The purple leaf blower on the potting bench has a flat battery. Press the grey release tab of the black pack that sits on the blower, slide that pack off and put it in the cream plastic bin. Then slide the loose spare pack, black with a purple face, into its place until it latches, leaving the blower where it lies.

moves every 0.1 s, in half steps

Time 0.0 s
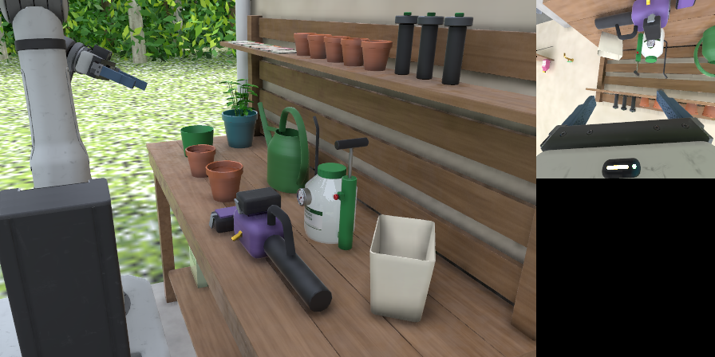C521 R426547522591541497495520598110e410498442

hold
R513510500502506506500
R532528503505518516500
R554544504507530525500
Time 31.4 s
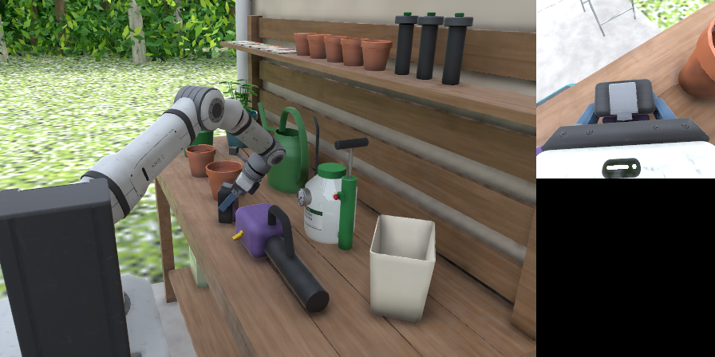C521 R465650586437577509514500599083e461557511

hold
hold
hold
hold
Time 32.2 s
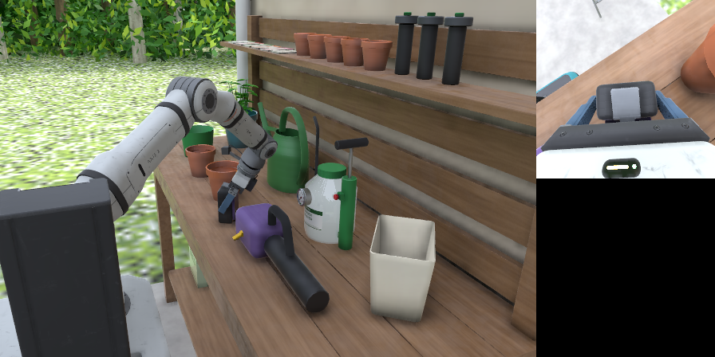C521 R466651585453588506514501599101e457552511

R509496496491500446500
R508496497491500446500
R508494497491500446500
R507496500491500446500
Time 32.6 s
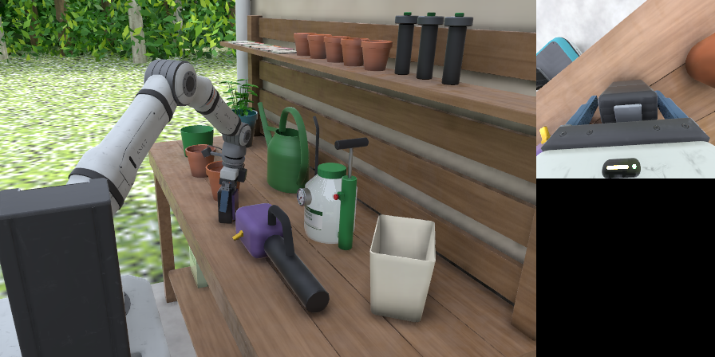C521 R468650585490600501515501599101e446543510

R506496501491500446500
R504496499490500444500
R506494498490500444500
R504496499493500445500
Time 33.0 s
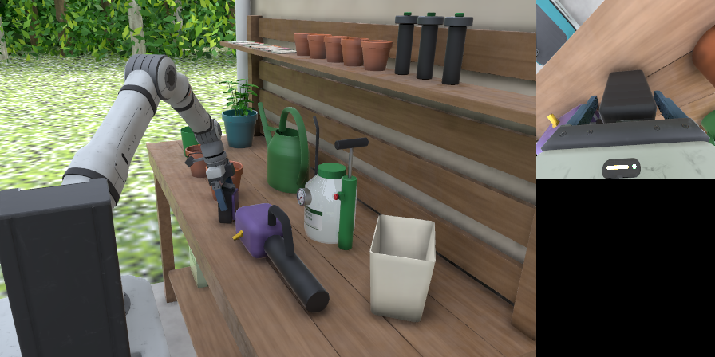C521 R469649585529596495515501599101e435540512

R506496498493500445500
R506496498491500446500
R506496498490500444500
R506496498490500444500
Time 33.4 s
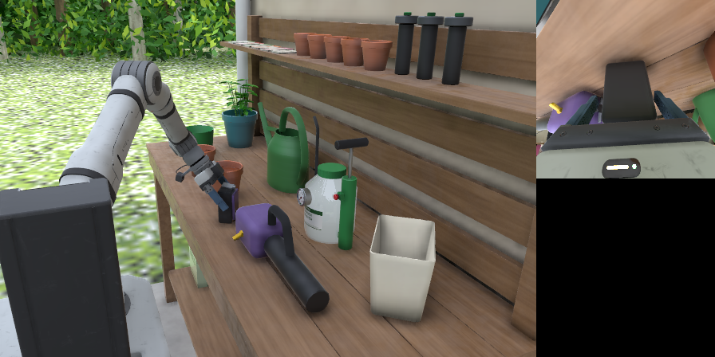C521 R470648584560580491514500599101e425544516

R507496500491500446500
R509494498491500446500
R509492498491500446500
R507490500491500446500
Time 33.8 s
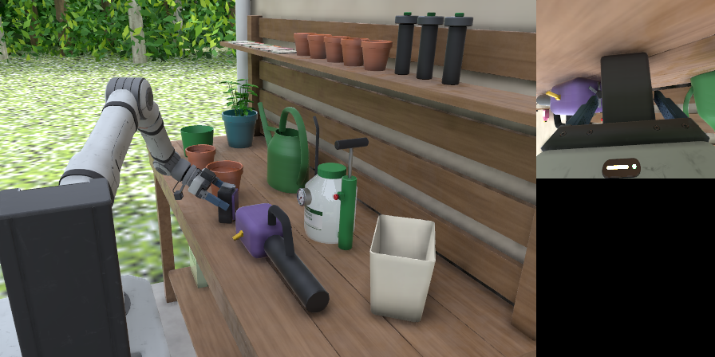C521 R472647584585550488514500599101e418554522

R504494499495500461500
R502498499498500481500
hold
hold
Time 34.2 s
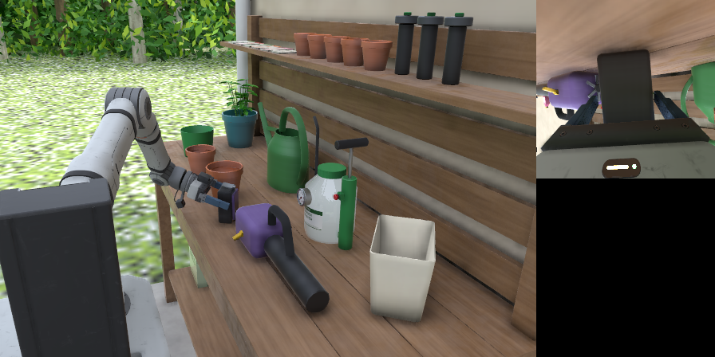C521 R472646584593534487514500599101e416560525

R500500500498500501460
R500500500498500501460
R502500499500500500460
R502500499500500500460
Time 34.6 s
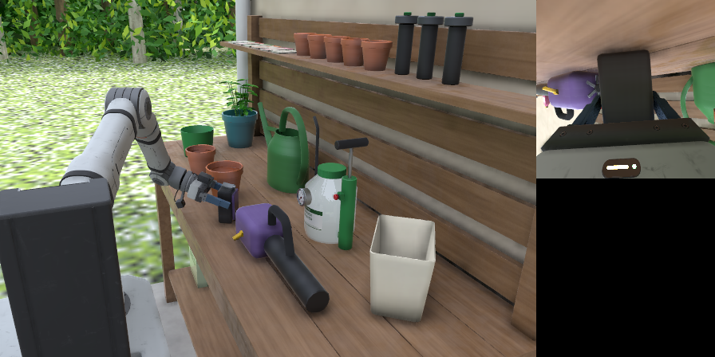C521 R472646584593534487514500599082e416560525

R499500498500500500460
R499498498500500500460
R499498498500500500490
R502486496503502500490
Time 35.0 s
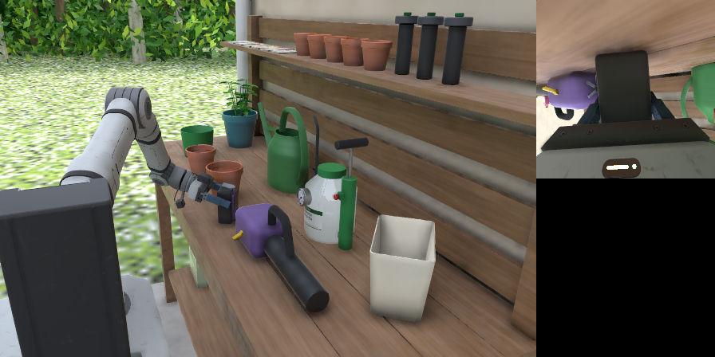C521 R472646584593534487514500599075e416560525

R504470495507504502490
R509454486518510507500
R515448476531516511500
R517452472541522514500
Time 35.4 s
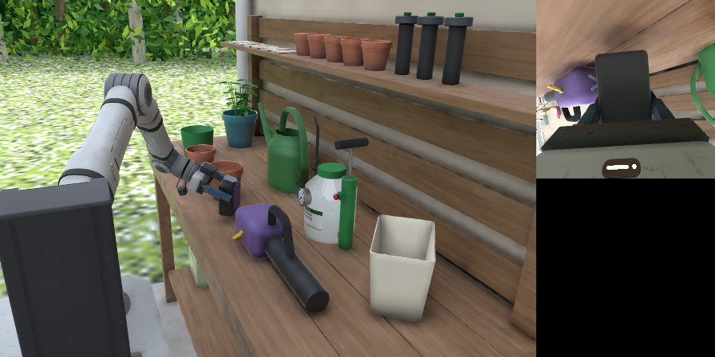C521 R475637581589543485523485596075e418551521

R517460472543526517500
R518470474543528517500
R516476475544528514500
R516480475544530514500
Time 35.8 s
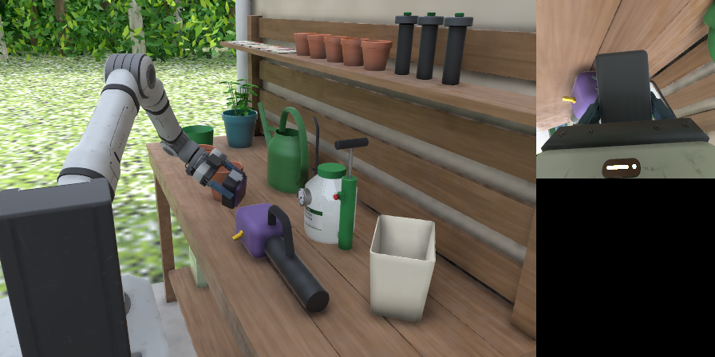C521 R478632575580558484545460580075e423540514

R513482477543530513500
R514482479541532514500
R514484479541532514500
R516484478541534514500
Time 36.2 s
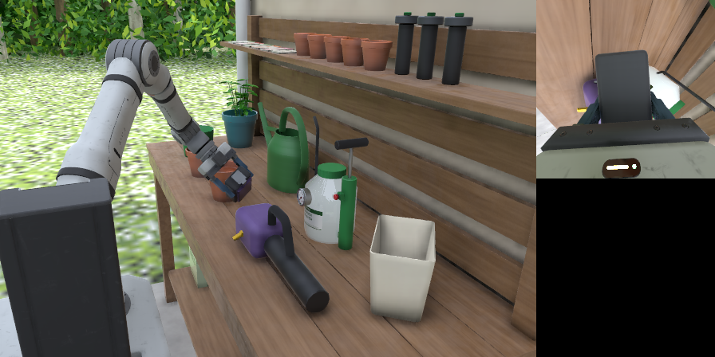C521 R481629571569571486566446552075e427532507

R514486479540534512500
R514486482537536512500
R514488482537536512500
R514488479537538512500
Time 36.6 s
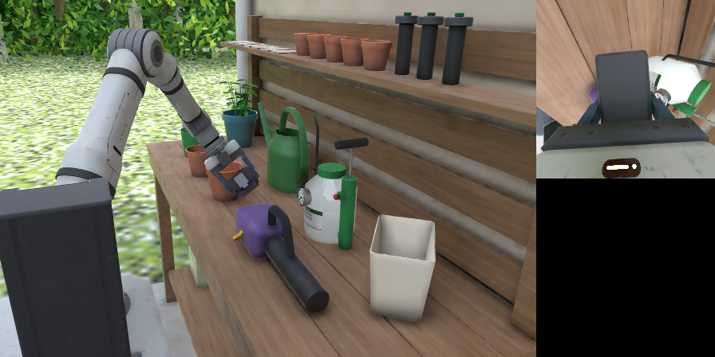C521 R485628567559580490580443517075e431526500

R514488479537538512500
R515488481537538512500
R515490481536540510500
R514490479534540512500
